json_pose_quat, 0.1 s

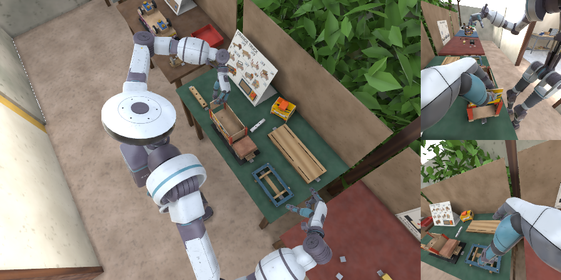R 448 -505 330, 0 76 -65, 100 0 0, 79, tips 21 -10 153, 22 125 154, 8 54 93. L 453 220 220, -61 -10 -79, -4 100 -9, 0, tips 21 -48 153, 29 -67 155, 6 -67 155. Base. Camera 54 -559 1574, 16 39 -91, 84 -54 -9
{"right": {"position": [0.448, -0.505, 0.330], "rotation": [0.297, -0.641, -0.643, -0.297], "gripper": 0.079, "thumb": [0.021, -0.010, 0.153], "index": [0.022, 0.125, 0.154], "middle": [0.008, 0.054, 0.093]}, "left": {"position": [0.453, 0.220, 0.220], "rotation": [0.324, 0.007, -0.945, 0.048], "gripper": 0.000, "thumb": [0.021, -0.048, 0.153], "index": [0.029, -0.067, 0.155], "middle": [0.006, -0.067, 0.155]}, "base": [0.000, 0.000, 0.000]}

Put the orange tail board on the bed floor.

{"right": {"gripper": 0.080, "index": [0.022, 0.126, 0.154], "middle": [0.009, 0.054, 0.093]}, "left": {"position": [0.453, 0.219, 0.220], "rotation": [0.323, 0.007, -0.945, 0.048], "thumb": [0.023, -0.063, 0.147], "index": [0.029, -0.056, 0.151], "middle": [0.006, -0.063, 0.153]}}
